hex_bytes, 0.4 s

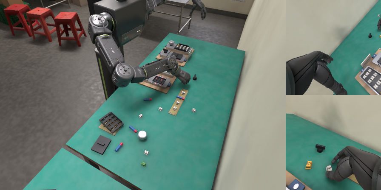R 268 737 848, 18 92 35, 91 -1 -42, 15, tips 13 20 104, 12 59 105, 5 37 62, -8 34 55, -18 33 50. L 384 499 1267, 0 100 0, -79 0 62, 81, tips 13 10 103, 18 -89 104, 3 -90 105, -11 -90 102, -24 -88 86. Base. Camera 763, 0 72 70, 100 0 0

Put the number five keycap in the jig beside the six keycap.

80F7FB7E7725670B0AD11800800800800800800800800800800800800800800800800800800800800800000800800800800800800800800800800800800800800800800800800
